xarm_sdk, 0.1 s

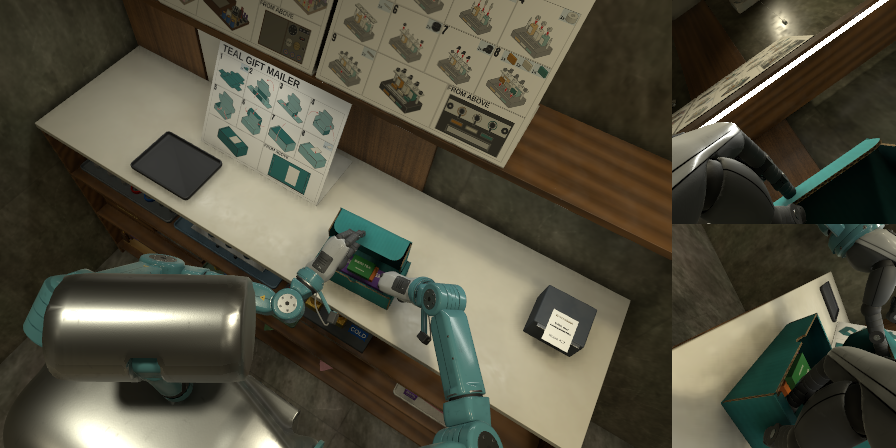R 549 -121 849, 38 2 -92, -6 100 0, 0, tips 15 40 124, 16 58 125, 6 45 63. L 560 0 958, 90 -16 -41, -42 -3 -91, 1, tips 15 -37 123, 16 -61 126, 6 -45 62. Base. Camera 21 -229 1945, 47 25 -85, 54 -84 5
right.set_servo_cartesian([548.9, -120.8, 848.7, 179.9, 22.5, -176.7])
right.set_gripper_position(0)
right.move_thumb(14.6, 40.0, 123.9)
right.move_index(16.0, 58.2, 124.6)
right.move_middle(6.4, 44.6, 63.1)
left.set_servo_cartesian([560.2, 0.1, 958.3, -114.6, -5.3, -97.5])
left.set_gripper_position(13)
left.move_thumb(14.6, -36.7, 123.4)
left.move_index(15.6, -61.4, 126.4)
left.move_middle(6.1, -44.9, 62.3)
base.move(0.0, 0.0, 0.0)

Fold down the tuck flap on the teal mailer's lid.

right.set_servo_cartesian([548.7, -120.5, 842.6, 180.2, 22.1, -176.4])
right.set_gripper_position(5)
right.move_thumb(19.0, 62.1, 114.8)
right.move_index(19.4, 37.4, 116.0)
left.set_servo_cartesian([559.9, -1.5, 947.7, -125.2, -7.0, -96.4])
left.set_gripper_position(0)
left.move_thumb(14.9, -36.0, 123.2)
left.move_index(15.9, -55.8, 124.1)
left.move_middle(6.1, -44.9, 62.2)
base.move(0.0, 0.1, 0.0)
